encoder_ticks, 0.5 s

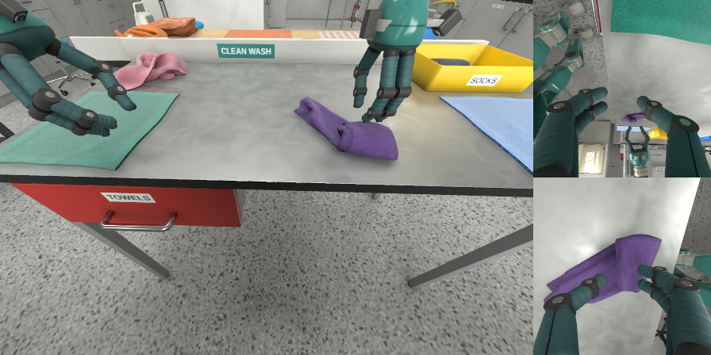R joints 102 59 -112 92 108 -61 -131, 472 -249 872, -8 -1 -100, -99 9 8, 42, tips 0 -30 145, 12 29 146, -12 29 146. L joints 78 65 -80 89 125 -60 -165, 469 162 903, -12 -57 -82, 98 -21 0, 41, tips 0 29 146, 12 -28 147, -12 -28 147. Torso joints 483. Base. Head -10 48. Camera 186 -14 1037, 66 -12 -74, -17 -98 0
3204,2725,771,3100,3280,1354,563,42,0,-30,145,12,29,146,-12,29,146,2930,2783,1142,3063,3471,1365,166,41,0,29,146,12,-28,147,-12,-28,147,483,0,0,2048,1935,2594

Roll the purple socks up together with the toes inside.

3265,2779,691,3272,3141,1454,886,42,0,-30,145,12,29,146,-12,29,146,2930,2784,1142,3064,3471,1365,167,41,0,29,146,12,-28,147,-12,-29,146,483,0,0,2048,1935,2594
